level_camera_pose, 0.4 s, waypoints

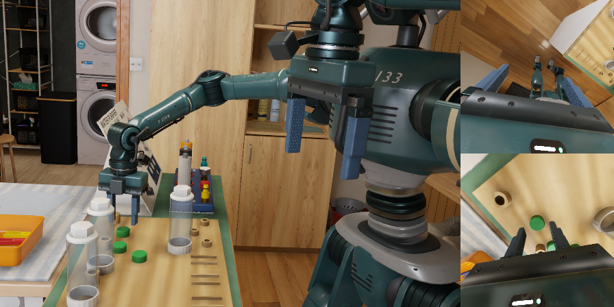R -234 461 1056, 0 100 -1, 98 0 -19, 48. L 123 140 558, 0 100 0, -43 0 90, 110. Base. Camera 515, 2 25 97, 100 -7 0
R441615514500600499598500481048 L531535389500600500457500590110 B500500500

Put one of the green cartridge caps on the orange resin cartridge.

R442622514500600500598500481048
